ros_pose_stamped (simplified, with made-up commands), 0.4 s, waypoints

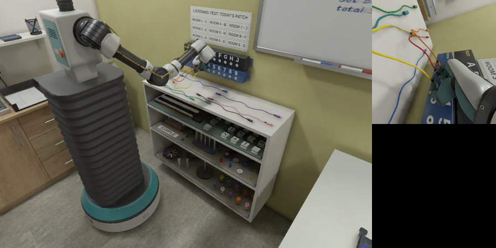R 631 -249 961, 59 9 -80, 0 99 11, 1, tips 17 34 107, 19 56 108, 7 45 62, -10 44 55, -23 42 51. Base. Camera -459 -1155 1549, 58 57 -58, 68 -73 -3
pose: {position: {x: 0.6309, y: -0.2488, z: 0.9612}, orientation: {x: 0.016, y: 0.950, z: 0.052, w: 0.308}}
gripper: {position: 0.0014}
thumb: {thumb_x: 0.0174, thumb_y: 0.0343, thumb_z: 0.1069}
index: {index_x: 0.0185, index_y: 0.0565, index_z: 0.1081}
middle: {middle_x: 0.0066, middle_y: 0.0450, middle_z: 0.0622}
ring: {ring_x: -0.0100, ring_y: 0.0435, ring_z: 0.0553}
little: {little_x: -0.0225, little_y: 0.0425, little_z: 0.0509}
base: {forward: 0.0000, left: 0.0000, turn_left: 0.000}

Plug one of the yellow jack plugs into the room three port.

pose: {position: {x: 0.6307, y: -0.2500, z: 0.9612}, orientation: {x: 0.017, y: 0.950, z: 0.051, w: 0.309}}
gripper: {position: 0.0000}
thumb: {thumb_x: 0.0189, thumb_y: 0.0480, thumb_z: 0.0989}
index: {index_x: 0.0215, index_y: 0.0441, index_z: 0.1001}
middle: {middle_x: 0.0066, middle_y: 0.0450, middle_z: 0.0628}
ring: {ring_x: -0.0101, ring_y: 0.0436, ring_z: 0.0549}
little: {little_x: -0.0219, little_y: 0.0427, little_z: 0.0503}
base: {forward: 0.0001, left: -0.0001, turn_left: 0.000}
